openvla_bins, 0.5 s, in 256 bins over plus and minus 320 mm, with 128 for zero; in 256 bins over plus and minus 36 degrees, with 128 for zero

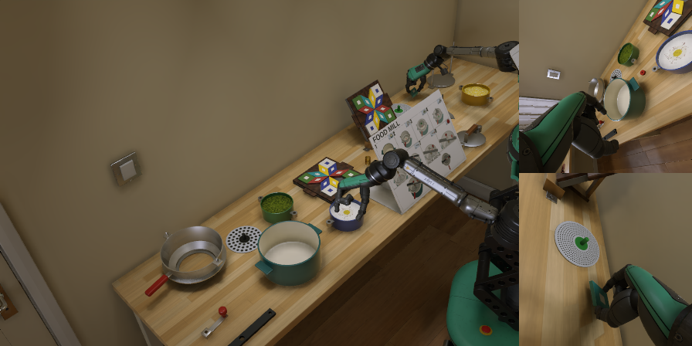R 726 -389 2370, 10 62 78, -99 13 3, 17, tips 16 24 124, 16 68 125, 7 43 66, -10 40 59, -21 40 53. L 256 113 1460, -17 95 27, 78 30 -55, 36, tips 15 -12 124, 15 -81 126, 6 -44 74, -10 -40 66, -21 -39 60. Base. Camera 1245, -12 -79 -60

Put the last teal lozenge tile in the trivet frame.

123 104 107 133 151 159 5 128 128 128 128 128 128 128 128 127 128 128 128 128 128 128 128 128 128 128 128 128 95 128 128 128 128 128 128 128 128 128 128 128 128 128 128 128 128 128 128
